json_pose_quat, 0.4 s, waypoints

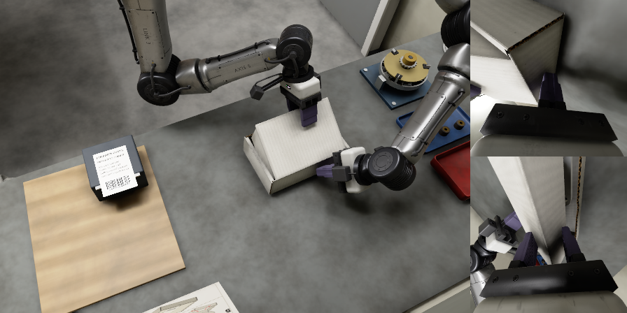R 269 28 120, 40 5 -92, -92 -1 -40, 45. L 392 34 43, -59 -38 -71, 80 -15 -58, 0. Base. Camera 715 -378 866, -46 24 -85, 43 90 2
{"right": {"position": [0.269, 0.028, 0.120], "rotation": [0.162, -0.700, 0.684, -0.127], "gripper": 0.045}, "left": {"position": [0.392, 0.034, 0.043], "rotation": [0.076, -0.659, -0.649, 0.373], "gripper": 0.000}, "base": [0.000, 0.000, 0.000]}

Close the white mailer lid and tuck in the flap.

{"right": {"position": [0.262, 0.029, 0.096], "rotation": [0.123, -0.701, 0.692, -0.122], "gripper": 0.043}, "left": {"gripper": 0.001}}
